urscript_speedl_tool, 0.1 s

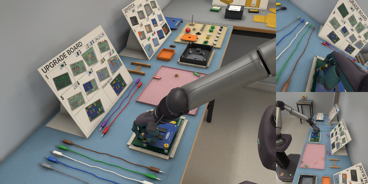R 8 663 654, 1 100 -1, -80 1 60, 4, tips 18 33 106, 18 59 108, 7 45 63, -10 42 56, -22 42 51. Base. Camera 693, -2 57 82, 100 3 0

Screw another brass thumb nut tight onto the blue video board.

speedl(in_tool([0.004, 0.002, -0.001, 0.00, 0.01, 2.04]), a=5)
rq_move(255)
set_thumb([0.000, 0.000, 0.000])
set_index([0.000, 0.000, 0.000])
set_middle([0.000, 0.000, 0.000])
set_ring([0.000, 0.000, 0.000])
set_little([0.000, 0.000, 0.000])
set_base([0.000, 0.000, 0.00])
